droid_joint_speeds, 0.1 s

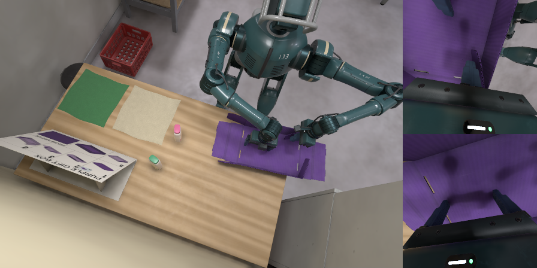R joints 101 -5 -102 72 -75 81 -112, 449 97 835, 0 0 -100, -11 99 0, 101. L joints 124 70 -121 124 -72 72 -35, 367 244 859, 3 -26 -97, -99 -11 0, 0. Torso joints 250. Base. Camera 867 -98 1883, -34 -6 -94, -32 94 5

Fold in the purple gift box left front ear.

[0.00, 0.00, 0.00, 0.00, 0.00, 0.00, 0.00, 0.08, 0.05, -0.04, 0.09, -0.13, 0.13, 0.13, -0.07, 1.00, 0.000, 0.000, 0.000, 0.00]
